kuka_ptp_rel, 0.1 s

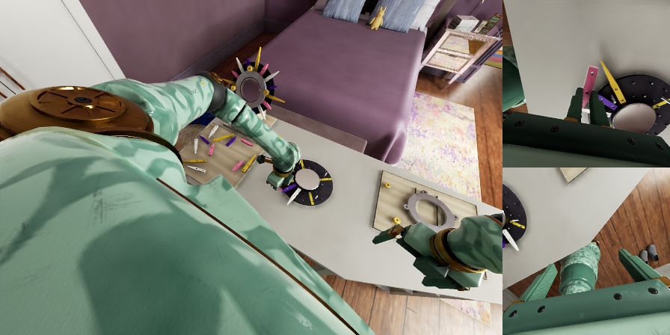R joints 78 40 -97 114 -136 95 -133, 382 -154 257, 0 0 -100, 0 -100 0, 110. L joints 66 39 -111 90 81 -63 -2, 387 231 78, -1 1 -100, 99 12 0, 13. Torso joints 448. Base. Head 48 57. Camera 81 52 737, 36 40 -84, 74 -67 0

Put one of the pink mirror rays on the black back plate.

L: PTP_REL {A1 0.21, A2 -2.90, A3 0.25, A4 -2.27, A5 1.24, A6 -0.43, A7 -8.68}
L: GRIP(0.2)
